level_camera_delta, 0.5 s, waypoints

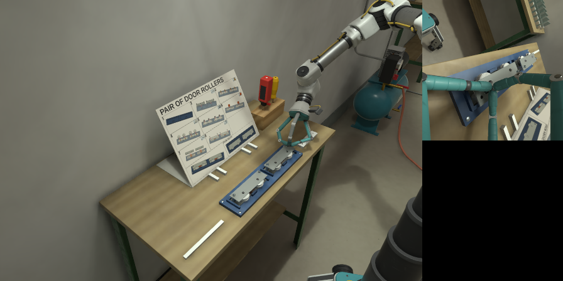R 283 755 952, -36 58 -73, -90 -43 11, 4, tips 0 -8 167, 7 4 168, -7 4 167. Base. Camera 801, -1 60 80, 100 1 0

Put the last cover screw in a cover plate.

R496496504476500513496t500501499i496498497m502500500 B500500500
